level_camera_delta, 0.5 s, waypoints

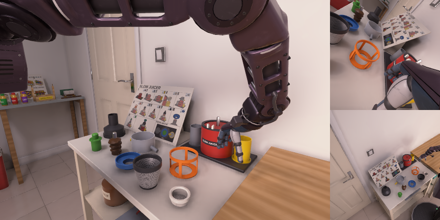R 189 247 466, 1 100 1, -32 0 95, 76, tips 12 -5 105, 18 84 106, 4 84 105, -10 84 102, -23 83 89. Base. Camera 367, 0 24 97, 100 2 0

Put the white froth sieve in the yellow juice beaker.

R416526455500434501499t500500500i500500500m500500500r500500500l500501499 B500500500
